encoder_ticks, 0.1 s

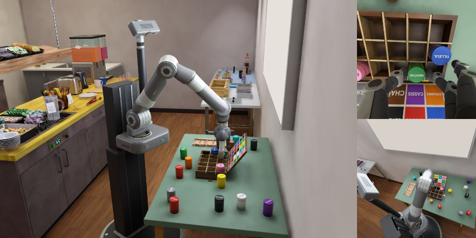R joints -4 31 35 112 -37 51 -81, 476 274 74, 0 1 -100, -50 87 1, 39, tips 0 -32 175, 30 95 177, 0 30 178, -30 94 176. Torso joints 753. Base. Camera 1391 -1097 864, -64 70 -33, 74 67 -3
2002,2395,2446,3325,1627,2633,1124,39,0,-32,175,30,95,177,0,30,178,-30,94,176,753,0,0,2048

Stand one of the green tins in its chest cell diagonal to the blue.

2002,2395,2446,3325,1627,2633,1124,44,0,-36,175,30,95,176,0,33,178,-30,94,176,753,0,0,2048
